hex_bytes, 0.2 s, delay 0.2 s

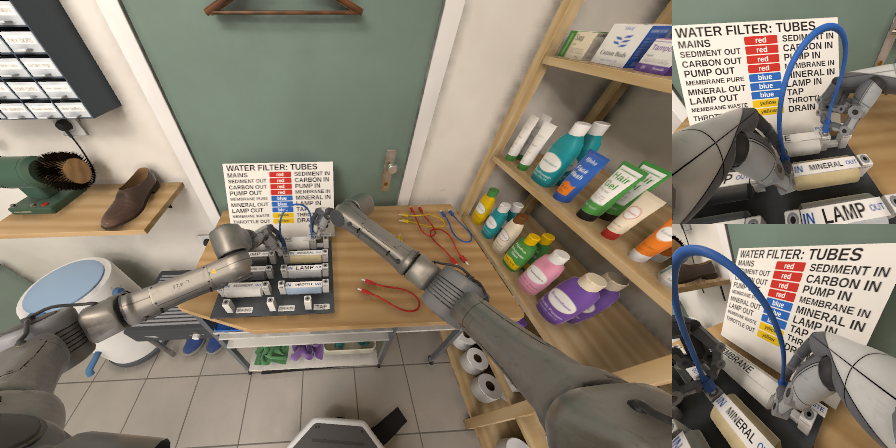R -86 597 580, -50 84 -23, -38 2 92, 1, tips 18 39 122, 19 63 123, 7 48 68, -11 47 60. L -179 595 508, 50 86 8, 22 -4 -98, 0, tips 18 -39 122, 20 -63 123, 7 -49 68, -11 -46 60. Base. Head 3 43. Camera 1535, 0 69 73, 100 0 0

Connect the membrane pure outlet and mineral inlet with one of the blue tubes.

7E27FF834800800800FEA8008008008008008008008008008008008007E2800834800800800FFF800800800800800800800800800800800800800800800800800
